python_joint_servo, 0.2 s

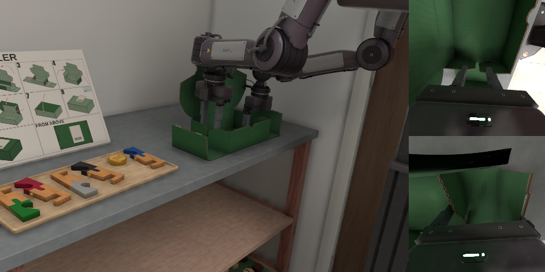R joints 5 0 -7 71 -15 -75 22, 458 -157 15, 0 5 -100, -1 -100 -5, 110. L joints 15 4 -18 73 -63 -81 -12, 461 97 83, 2 1 -100, -100 1 -2, 44. Torso joints 924. Base. Camera -249 976 422, 60 -73 -32, -75 -66 8
right.servo_j([0.094, 0.004, -0.115, 1.242, -0.263, -1.316, 0.379])
right.gripper.move(0.110)
left.servo_j([0.270, 0.078, -0.313, 1.276, -1.095, -1.408, -0.208])
left.gripper.move(0.044)
torso.move(0.924)
base.move(0.000, 0.000, 0.000)

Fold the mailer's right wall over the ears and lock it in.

right.servo_j([0.083, -0.006, -0.107, 1.288, -0.270, -1.353, 0.381])
left.servo_j([0.270, 0.090, -0.332, 1.254, -1.076, -1.380, -0.214])
left.gripper.move(0.046)
torso.move(0.923)
